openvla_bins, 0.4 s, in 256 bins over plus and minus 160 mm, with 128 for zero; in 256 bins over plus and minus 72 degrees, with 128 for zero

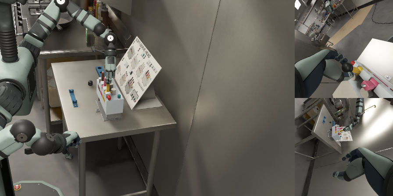R -265 187 1175, 23 68 70, 24 -73 64, 28, tips 13 11 104, 13 67 106, 5 37 62, -8 34 55. L -201 -96 1664, -11 82 56, -19 -58 80, 33, tips 13 -16 104, 20 -62 105, 5 -62 105, -8 -33 56. Base. Camera 1954, 10 -82 -56

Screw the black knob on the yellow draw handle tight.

128 128 128 128 128 128 91 128 128 128 128 128 128 128 128 128 128 128 128 128 128 129 137 61 82 105 128 128 128 128 128 128 128 128 128 128 128 128 128 128 128
